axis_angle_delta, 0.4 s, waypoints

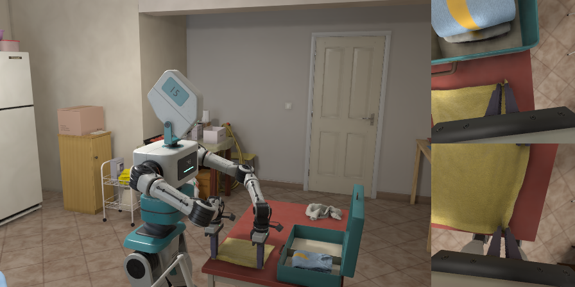R 280 -9 15, 0 0 -100, 2 -100 0, 10. L 502 -19 16, 0 -1 -100, 2 -100 1, 9. Base. Camera 880 -1538 895, -36 91 -21, 93 36 0

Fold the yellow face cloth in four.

right position: -0.1 0.4 -0.3; rotation: 0.15 0.97 -0.21 0.4; gripper: 0.4
left position: 0.1 0.6 -0.4; rotation: 1.00 0.03 0.09 0.1; gripper: 0.7
base: 0.0 0.0 0.0
